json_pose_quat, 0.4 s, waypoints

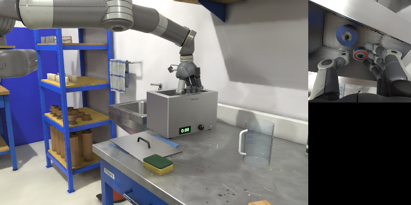R 794 163 935, 9 4 -100, 83 55 10, 42, tips 0 -31 176, 30 23 177, 0 34 179, -30 23 177. Camera 331 -926 1179, 26 94 -22, 96 -26 0
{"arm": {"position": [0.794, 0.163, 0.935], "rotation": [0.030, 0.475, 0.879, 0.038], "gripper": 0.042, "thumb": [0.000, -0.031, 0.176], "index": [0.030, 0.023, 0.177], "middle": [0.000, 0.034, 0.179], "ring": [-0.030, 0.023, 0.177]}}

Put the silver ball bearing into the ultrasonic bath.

{"arm": {"position": [0.794, 0.164, 0.888], "rotation": [0.033, 0.474, 0.879, 0.041], "gripper": 0.027, "thumb": [0.000, -0.022, 0.174], "index": [0.030, 0.022, 0.177], "middle": [0.000, 0.020, 0.175], "ring": [-0.030, 0.022, 0.177]}}
